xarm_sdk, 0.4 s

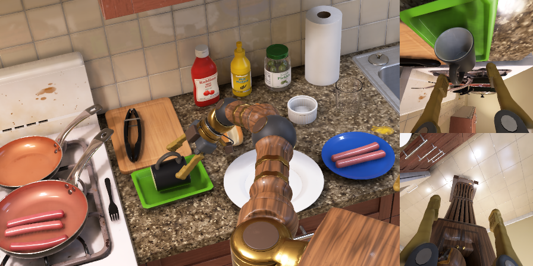R 364 33 329, 0 0 -100, 0 -100 0, 100. L 446 684 107, -37 60 -70, -69 -69 -22, 80. Camera -622 -101 1291, 64 42 -64, 48 -87 -9
right.set_servo_cartesian([363.7, 33.1, 329.1, 179.8, 0.1, 0.0])
right.set_gripper_position(850)
left.set_servo_cartesian([446.0, 683.7, 106.6, -162.5, 42.4, -33.1])
left.set_gripper_position(677)

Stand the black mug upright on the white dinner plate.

right.set_servo_cartesian([363.7, 33.1, 329.0, 179.9, 0.0, 0.0])
left.set_servo_cartesian([445.4, 685.6, 104.4, -162.7, 42.5, -33.2])
left.set_gripper_position(337)
